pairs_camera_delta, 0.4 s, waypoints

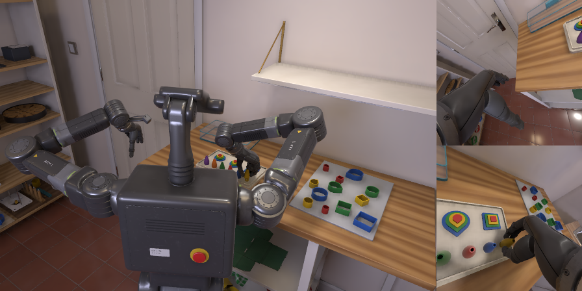R 118 114 1259, -2 87 48, 96 -11 25, 16, tips 15 30 124, 24 61 125, 7 62 124, -10 42 56, -22 41 51. L -335 7 1252, -2 87 49, -8 48 -87, 96, tips 15 12 123, 21 -106 124, 4 -106 125, -13 -107 122, -28 -104 102. Base. Camera 758, 2 -87 -49

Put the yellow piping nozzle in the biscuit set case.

R: position x=+2 y=+2 z=+1 rotation rx=+0.0 ry=-0.1 rz=+0.1 grip=-14 thumb thumb_x=+1 thumb_y=+12 thumb_z=-3 index index_x=-1 index_y=-6 index_z=-2 middle middle_x=-1 middle_y=-5 middle_z=-2 ring ring_x=+0 ring_y=+0 ring_z=+0 little little_x=+1 little_y=+0 little_z=+1 | L: position x=-1 y=+0 z=+0 rotation rx=-0.2 ry=-0.1 rz=+0.2 | base forward=+0 left=+0 turn_left=+0.0
